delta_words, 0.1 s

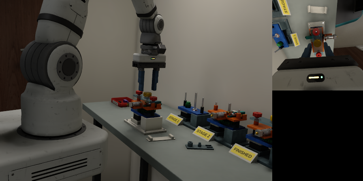R 51 197 1035, 0 100 -1, -89 -1 -46, 42. Base. Camera 349, 1 20 98, 100 -5 0

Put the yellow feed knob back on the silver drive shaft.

R left 17 up 27 near 4
